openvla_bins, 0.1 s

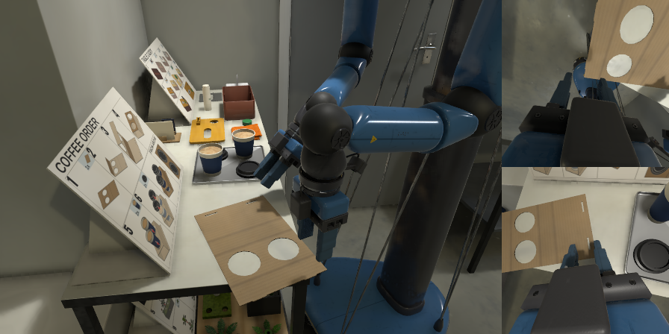R 32 28 834, -62 77 13, -41 -47 78, 33. L 115 135 599, 3 85 52, -40 -47 79, 50. Base. Camera 1381, -3 -86 -51

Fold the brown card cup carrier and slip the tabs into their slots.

132 135 125 125 122 136 88 130 128 135 128 127 127 135 128 128 128
